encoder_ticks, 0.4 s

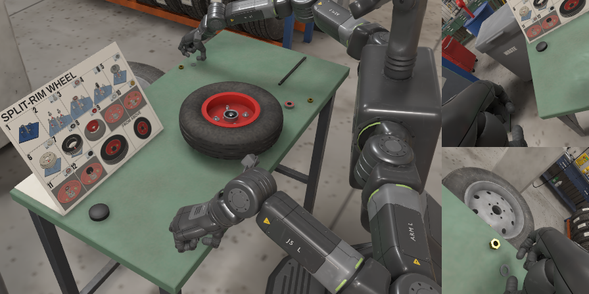R joints 102 48 -120 55 -94 41 -151, 657 -489 24, -2 -9 -100, 97 -26 0, 17, tips 17 24 107, 17 68 107, 6 43 74, -10 40 66, -21 39 60. L joints 101 100 -79 125 83 -72 27, 373 422 169, 0 0 -100, -100 0 0, 9, tips 18 -30 106, 18 -65 108, 6 -43 74, -10 -40 66, -22 -39 59. Torso joints 247. Base. Camera 184 972 940, 18 -73 -66, -97 -24 0
3208,2594,679,2671,982,2509,332,17,17,24,107,17,68,107,6,43,74,-10,40,66,-21,39,60,3201,3180,1150,3470,2992,1232,2357,9,18,-30,106,18,-65,108,6,-43,74,-10,-40,66,-22,-39,59,247,0,0,2048

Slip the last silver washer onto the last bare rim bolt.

3210,2595,678,2675,977,2507,337,13,17,26,107,17,67,108,6,43,75,-10,40,66,-21,39,60,3203,3180,1150,3470,2992,1228,2356,10,18,-30,106,18,-64,108,6,-43,74,-10,-40,66,-22,-39,59,246,0,0,2048
